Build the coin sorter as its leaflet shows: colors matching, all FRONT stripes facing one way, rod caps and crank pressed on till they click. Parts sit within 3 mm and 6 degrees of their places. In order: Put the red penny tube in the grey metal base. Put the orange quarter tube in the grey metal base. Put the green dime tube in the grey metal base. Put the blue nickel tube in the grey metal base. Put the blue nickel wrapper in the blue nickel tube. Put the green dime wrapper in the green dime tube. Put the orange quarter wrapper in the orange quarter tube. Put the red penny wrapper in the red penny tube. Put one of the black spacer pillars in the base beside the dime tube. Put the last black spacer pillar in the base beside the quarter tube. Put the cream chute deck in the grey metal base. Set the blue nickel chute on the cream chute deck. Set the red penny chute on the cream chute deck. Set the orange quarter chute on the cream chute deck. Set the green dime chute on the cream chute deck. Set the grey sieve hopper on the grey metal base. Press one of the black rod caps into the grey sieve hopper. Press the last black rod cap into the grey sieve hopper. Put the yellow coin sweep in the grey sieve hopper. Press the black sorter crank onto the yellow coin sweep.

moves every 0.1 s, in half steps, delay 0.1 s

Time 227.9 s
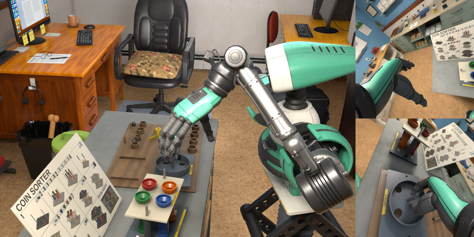C526 R497723610500600500446500416017t515530624i524562626m507563625r490540566l479539559e571660686 L507620467500600500593500537096t515512623i521394624m504394625r487393622l472396602e580631440

Rt500504500i500494500m500495500
Rt500505500i500494500m500495500
Ri500494500m500495500
Rt500505500i500494499m500495500
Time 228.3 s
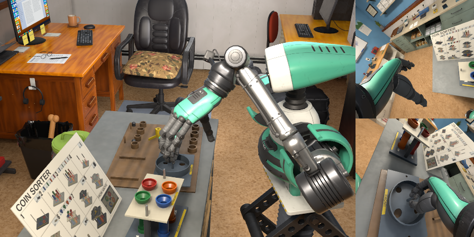C526 R497723610500600500446500416006t515535624i524555626m507556625r490541566l479540559e571660686 L507620467500600500593500537096t515512623i521394624m504394625r487393622l472396602e580631440

Rt500505500i500499499m500495500
Rt500503499i499497499m499499499
Rt501510496i498495498m499496497r500500498l500500499
Rt502517493i497491497m499493495r500500497l500500497
Rt501513495i498493497m500494497
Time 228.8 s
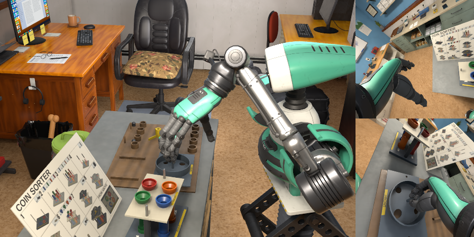C526 R498723610500600500446500416001t515538624i524553625m506554625r490541565l479540559e571660686 L507620467500600500593500537096t515512623i521394624m504394625r487393622l472396602e580631440

Ri499493498r500500497
Rr500500497l501500498
Rl501501498
Rt501513496m499493497r500500497l500501498
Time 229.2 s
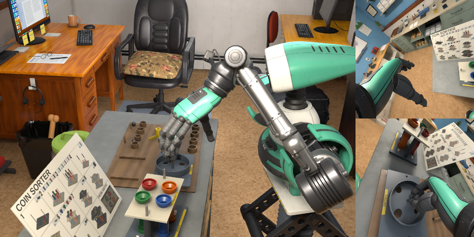C526 R497723610500600500446500416000t515538624i524551625m506554625r491541561l479540555e571660686 L507620467500600500593500537096t515512623i521394624m504394625r487393622l472396602e580631440

Rl501498500
Rl501498500
Rt501513495
Rm500494497l501499501
hold
Rl501499501
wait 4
R500488500
R500472500
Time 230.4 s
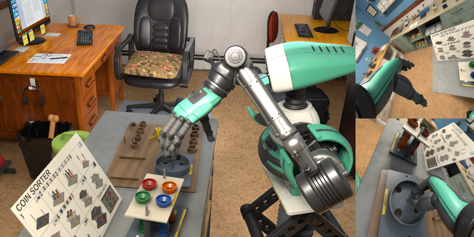C526 R498723610501600500446500416000t515539624i524551625m506554625r491540559l480537555e571660686 L507620467500600500593500537096t515512623i521394624m504394625r487393622l472396602e580631440

R499446498
R501422494500502500500
R499404486
R498396476500504500500
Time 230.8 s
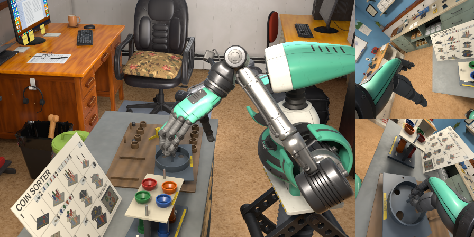C526 R497711609500600500445500417000t515540623i524551625m506554625r491540559l480537555e572658686 L507620467500600500593500537096t515512623i521394624m504394625r487393622l472396602e580631440

R495394463
R492398449500504500500
R490410434e438464478 Le500500500
R489422421500502500500
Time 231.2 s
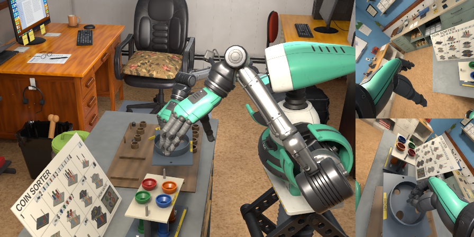C526 R496690601500600500443500418000t515540623i525551625m506553625r491540559l480537555e562653683 L507620467500600500593500537096t515512623i521394624m504394625r487393622l472396602e580631440

R487432412500504500500
R487442405
R486448401498504501500e426452444
R487454399498504501500e431452438
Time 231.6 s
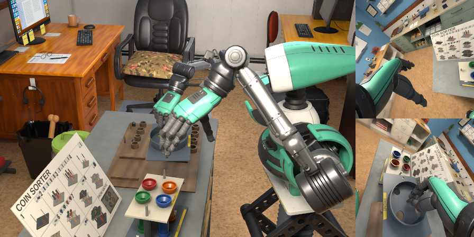C526 R494677582500600500441501419000t515540623i525551626m506554625r491540559l480537555e546644673 L507620467500600500593500537096t515512623i521394624m504394625r487393622l472396602e580631440

R489458398e434454430
R487460396498504501500e438456421
R486466395e446454415
R485468393498504501500
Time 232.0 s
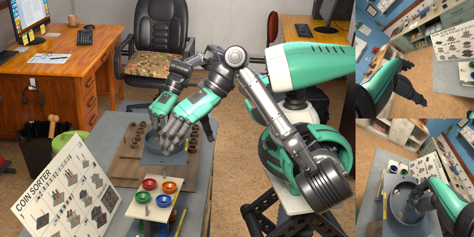C526 R491670563500600500439500421000t515540623i525551625m506554625r491540559l480537555e535636661 L507621467500600500593500537096t515512623i521394624m504394625r487393622l472396602e580631440

R485476393
R485484393498504501500
R486504398e469482409
R488528409500504503500
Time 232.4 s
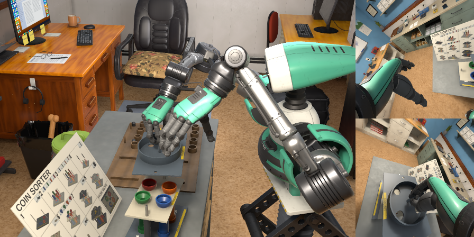C526 R488665538500600500437500422000t515540623i525551625m506554625r491540559l480537555e524628637 L507621467500600500593500537096t515512623i521394624m504394625r487393622l472396602e580631440

R491554445
R495570481498502501500
R498558501498502501500
R499536506
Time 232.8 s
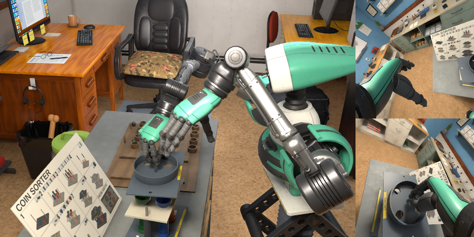C526 R487676528500600500436500423000t515540623i525551626m506553625r491540559l480537555e521632630 L507621466500600500593500537096t515512623i521394624m504394625r487393622l472396602e580631440

R500516503
R501506502
hold
hold
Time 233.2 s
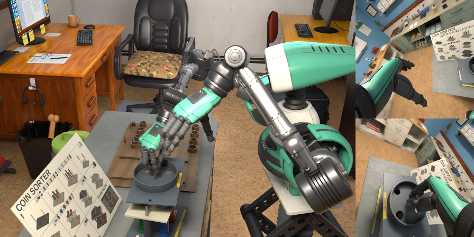C526 R487680528499600500435500424000t515540623i525551625m506553625r491540559l480537555e521633631 L507620467500600500593500537096t515512623i521394624m504394625r487393622l472396602e580631440

R500498500
hold
hold
hold
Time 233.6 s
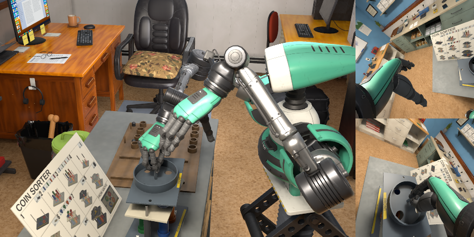C526 R487680528499600500435499424000t515540623i525551625m506553625r491540559l480537555e521633631 L507620467500600500593500537096t515512623i521394624m504394625r487393622l472396602e580631440

hold
hold
R503498500e503492500
hold
hold
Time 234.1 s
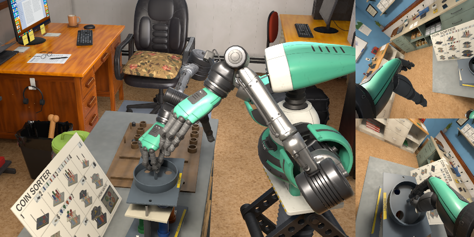C526 R487680528499600500435499424000t515540623i525551625m506553625r491540559l480537555e521632631 L507620467500600500593500537096t515512623i521394624m504394625r487393622l472396602e581631440

R501500502
hold
hold
R501500502497504500500
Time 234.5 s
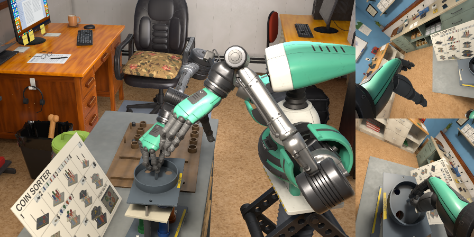C526 R487680528499600500435500424000t515540623i525551625m506553625r491540559l480537555e521632631 L507621467500600500593500537096t515512623i521394624m504394625r487393622l472396602e581631440

R501504502496506501500
R501508504494508502500
R501508504493510504500
R501508504493512504500
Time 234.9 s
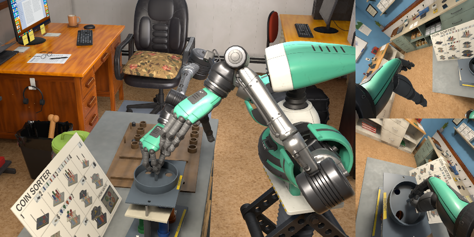C526 R487682528498600496431495428000t515540623i525551625m506553625r491540559l480537555e521632633 L507621467500600500593500537096t515512623i521394624m504394625r487393622l472396602e581631440

R501510504493512504500
R501510502
R501508502
R501508502498502501500
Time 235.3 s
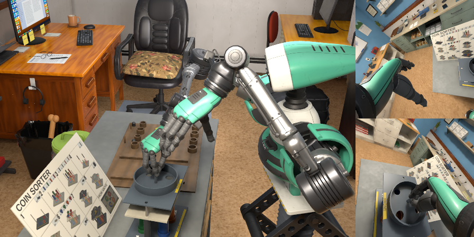C526 R487684529496600493428492432000t515540623i525551625m506553625r491540559l480537555e521633634 L507620467500600500593500537096t515512623i521394624m504394625r487393622l472396602e581631440

R500510500
R502510499500500500500
R501508502
R501510502
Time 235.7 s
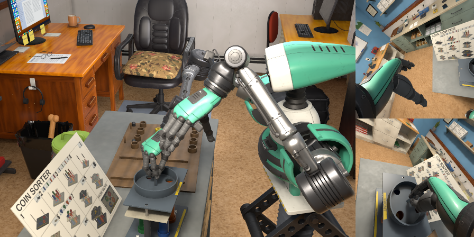C526 R487686529496600492427492432000t515540623i525551625m506554625r491540559l480537555e521634634 L507621467500600500593500537096t515512623i521394624m504394625r487393622l472396602e581631440

R500510500
R500510500
R501508502
R501508502
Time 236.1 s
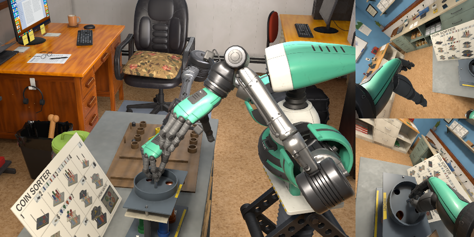C526 R487689529496600492427492432000t515540623i525551625m506553625r491540559l480537555e521635634 L507621467500600500593500537096t515512623i521394624m504394625r487393622l472396602e581631440

R500506500
R500502500
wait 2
R500502500t501506498i499497499m500497499l500499500
Rt500499500i500499500m500499500l500500501e503492500
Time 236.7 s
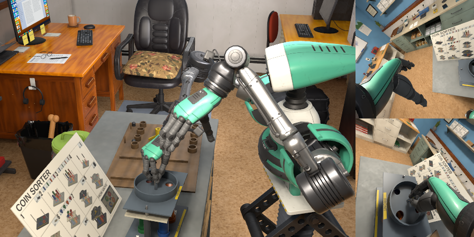C526 R487690529496600492427491432000t515540623i525551626m506553625r491540559l480537555e520635634 L507620467500600500593500537096t515512623i521394624m504394625r487393622l472396602e581631440

Ri500501500m500501500l500501500
Rt500499500i500502500m500502500l500501500
Rt500498500i500503500m500503500
R501500502t500497500i500503500m500503500
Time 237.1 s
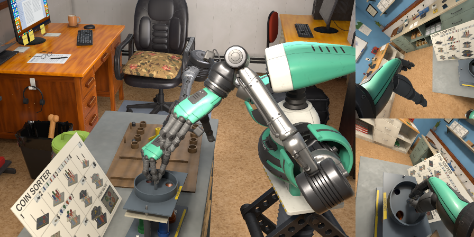C526 R487690529496600492427491432001t515538624i525553626m506555625r491541559l479538555e521634634 L507620467500600500593500537096t515512623i521394624m504394625r487393622l472396602e580631440

Rt500491500i501514500m500510500r500500502l500500502
Rt500487501i499518499m500516501
Rt500490500i498517498m501515500
Rt500495501i498506500m500506501r500500502l500501501
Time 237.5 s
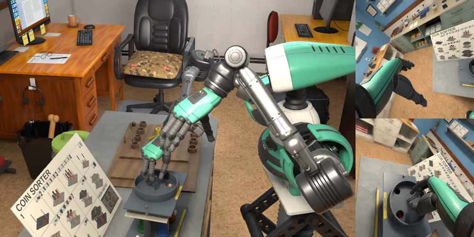C526 R487690529496600492427492432029t515526624i524570625m506570625r491541561l479538557e521634634 L507620467500600500593500537096t515512623i521394624m504394625r487393622l472396602e580631440

Rt500498500i499499501m500499500
Ri500497501r499500502l500501501
Rr499500502l500500501
Rl500500501
Rr500500502l500500501
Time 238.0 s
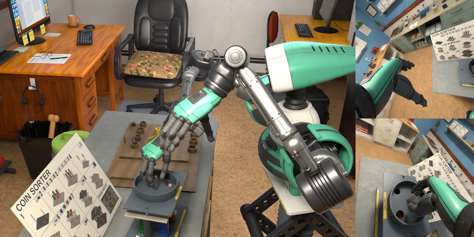C526 R487690529496600492427492432030t515524624i523570625m506569625r490540564l478538559e521634634 L507620467500600500593500537096t515512623i521394624m504394625r487393622l472396602e580631440

Rr500500502
R500492500
R500482500
R498466507500502500500
R497448518500508500500
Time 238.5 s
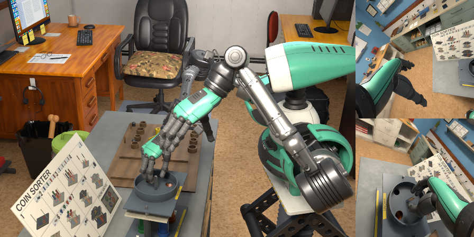C526 R487688529496600492427492432030t515524624i523570625m506569625r490540566l478539559e521634634 L507620467500600500593500537096t515512623i521394624m504394625r487393622l472396602e580631440

R493452545499516498500
R488478580500522497500
R481502603500526497500e531502573
R479514613500528497500e538506578
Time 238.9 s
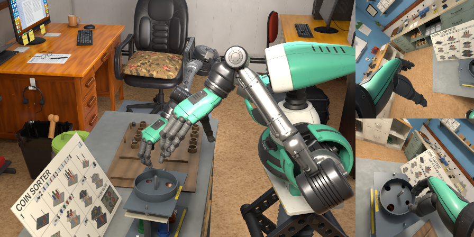C526 R484681544496600493418492444030t515524624i524570625m506569625r490540566l478539559e526632645 L508620467500600500593500537096t515512623i521394624m504394625r487393622l472396602e581631440

R479516613500528497500e538514572
R479518610503528497500e539520569
R479516610503528497500e542520564
R479516610502528496500e544522560
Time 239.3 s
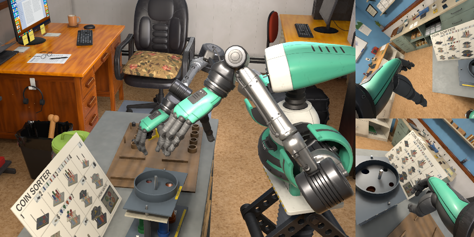C526 R479685567496600494408494462030t515524624i524570625m506569625r490540566l478539559e535636660 L507620467500600500593500537096t515512623i521394624m504394625r487393622l472396602e580631440

R479518610500526497500e547526557
R479518610502526499500
R480520612502528496500
R481518609502528496500
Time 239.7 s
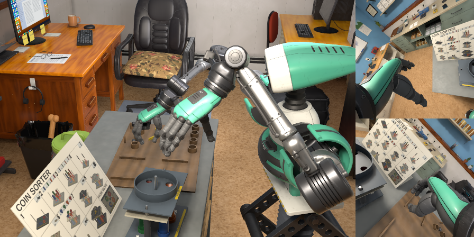C526 R475688590497600494402496481030t515524624i524570625m506569625r490540566l478539559e545642672 L507620467500600500593500537096t515512623i521394624m504394625r487393622l472396602e580631440

R481520609503528497500
R481522609503528497500e545522533
R479522610500528497500
R478522609500528497500
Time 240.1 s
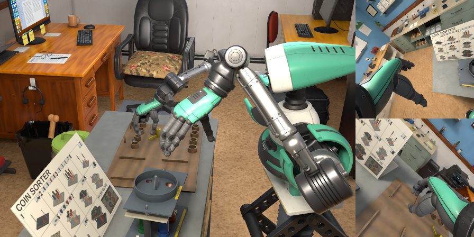C526 R470692613497600495400497501030t515524624i524570625m506569625r490540566l478539559e554648679 L507620467500600500593500537096t515512623i521394624m504394625r487393622l472396602e580631440

R481526609502528499500
R479526607502528499500
R479526607502528499500
R479526607503528497500
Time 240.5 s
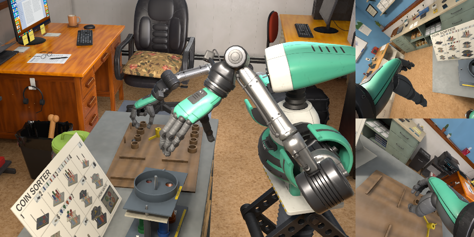C526 R466698636498600496402499521030t515524624i524570625m506569625r490540566l478539559e561653683 L507620467500600500593500537096t515512623i521394624m504394625r487393622l472396602e581631440

R481526609504528499500
R482528608503526500500
R482528608502526499500
R481530606502528499500
